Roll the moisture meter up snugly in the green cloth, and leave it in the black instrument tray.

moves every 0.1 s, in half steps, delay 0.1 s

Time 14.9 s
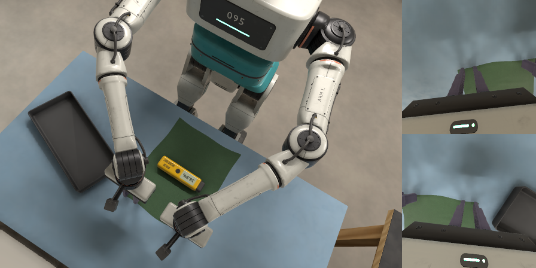C567 R472725289493599489416500555026e463644369 L510725264498600497416500555026e574645304

R499500498
hold
R501508502 L500508500
R503524503501498502500 L501524504498498501500
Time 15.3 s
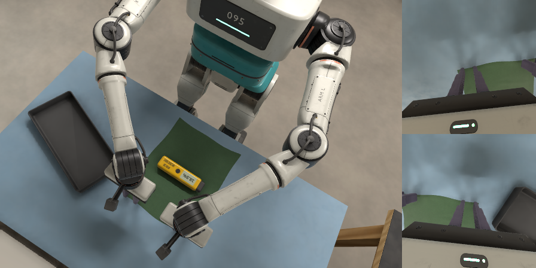C567 R471725289493599489416500555026e463644369 L509725264498600497416500555026e575645304

R503526503 L502528506
R503514500
hold
hold
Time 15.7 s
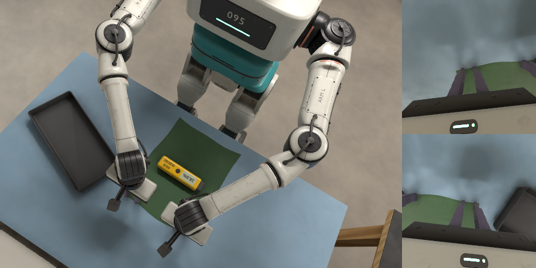C567 R472728290492599489416499554026e464645369 L509728265497600496416500554026e575646304

R507506496500500500490 L495508504501500502490
R515508493500500500490 L489508509501500502490
R512508492502500499490 L489508509500500500490
R505508496502500499492 L494510505
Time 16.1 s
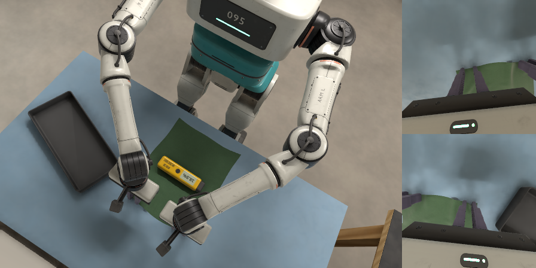C567 R473728289492599489416499554016e465646368 L508728266497600496416500554026e575646304

R505508496500500500492 L494508502502500499492
R504508499500500500495 L495508504503500500492
R504508499 L495508504501500502492
R503508497 L497508503
